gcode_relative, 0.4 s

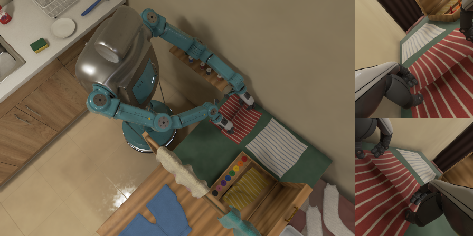R 604 17 817, 1 0 -100, 99 -12 1, 25, tips 16 31 122, 21 69 124, 4 74 124. L 663 197 817, 1 1 -100, -99 16 -1, 29, tips 15 -28 123, 21 -70 125, 4 -73 125. Base. Camera 609 -483 2226, -19 30 -94, 91 41 -6

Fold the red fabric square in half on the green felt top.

T1 G91 G1 X0.0 Y0.0 Z0.0 A0.0 B0.0 C0.0 S25.2
T1 M100 (thumb) -1.0 -4.4 1.1
T1 M100 (index) 0.0 0.9 1.5
T1 M100 (middle) 0.0 -1.6 0.8
T2 G91 G1 X0.0 Y0.0 Z0.0 A0.0 B0.0 C0.0 S42.3
T2 M100 (thumb) 0.5 6.9 0.6
T2 M100 (index) 0.0 -6.1 0.1
T2 M100 (middle) 0.0 -1.7 -0.3
